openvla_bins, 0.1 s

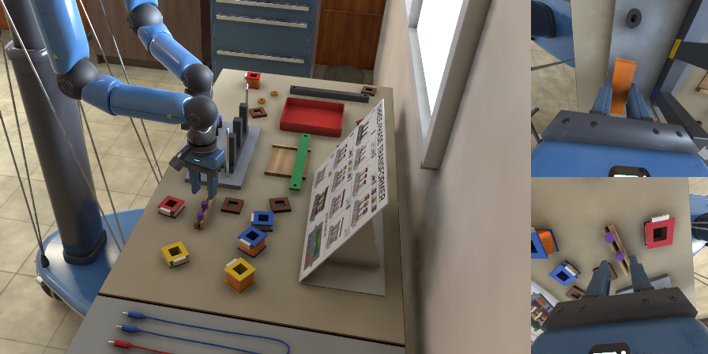R -153 33 1282, -4 79 61, -91 -28 31, 36. L -182 -79 1459, -4 79 61, 98 14 -12, 28. Base. Camera 1672, 4 -79 -61

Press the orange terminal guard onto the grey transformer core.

128 128 128 128 128 128 98 128 128 128 128 128 128 0 128 128 128
